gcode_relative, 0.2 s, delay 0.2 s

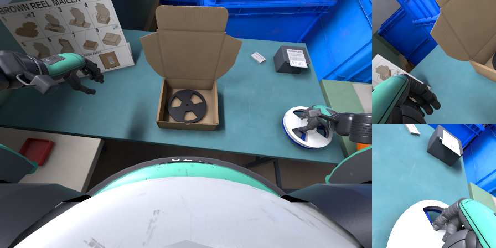R 314 -460 52, 0 1 -100, 92 -38 -1, 16, tips 15 25 124, 17 68 125, 6 43 72, -10 40 64, -21 39 58. L 373 284 212, 12 -6 -99, -93 34 -14, 26, tips 15 -26 125, 21 -68 126, 4 -67 125, -13 -67 122, -27 -70 109. Base. Head 0 63. Camera 82 0 562, 41 0 -91, 0 -100 0

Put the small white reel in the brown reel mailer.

T1 G91 G1 X0.0 Y0.0 Z0.0 A0.0 B0.0 C0.0 S0.0
T1 M100 (thumb) 1.1 -0.5 0.6
T1 M100 (middle) 0.0 0.0 -1.0
T1 M100 (ring) 0.1 -0.1 -1.5
T2 G91 G1 X0.0 Y0.0 Z0.0 A0.0 B0.0 C0.0 S26.3
